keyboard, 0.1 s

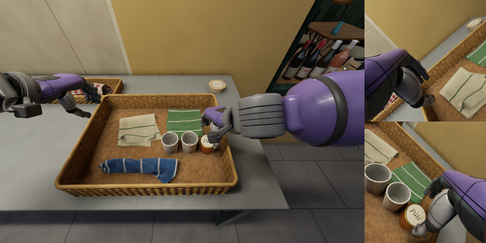R 89 367 269, -1 100 3, -27 -4 96, 74, tips 15 3 125, 21 91 125, 4 91 125, -13 92 122. L -261 272 296, 5 97 24, -21 24 -95, 34, tips 15 -23 124, 21 -71 126, 4 -71 126, -12 -72 122. Base. Head 0 49. Camera 465, 0 75 66, 100 0 0

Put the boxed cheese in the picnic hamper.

R> d2 r10 w6 z5 thumb 0 -4 0 index 0 3 0 middle 0 3 0 ring 0 4 0
